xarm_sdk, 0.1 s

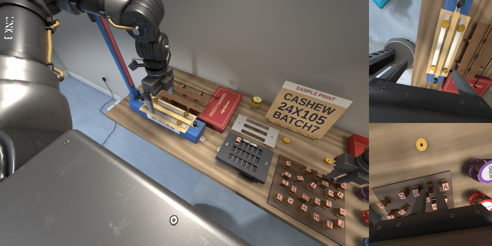R 556 -355 47, 0 0 -100, -2 -100 0, 22. L 431 330 209, 0 0 -100, 100 -2 0, 110. Base. Camera 114 38 623, 52 31 -80, 51 -86 0
right.set_servo_cartesian([555.9, -355.3, 47.1, 179.9, -0.1, -1.0])
right.set_gripper_position(170)
left.set_servo_cartesian([431.0, 330.5, 208.9, -179.9, 0.0, 88.7])
left.set_gripper_position(850)
base.move(0.0, 0.0, 0.0)

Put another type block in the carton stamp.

right.set_servo_cartesian([556.0, -355.3, 42.0, 179.9, -0.2, -1.0])
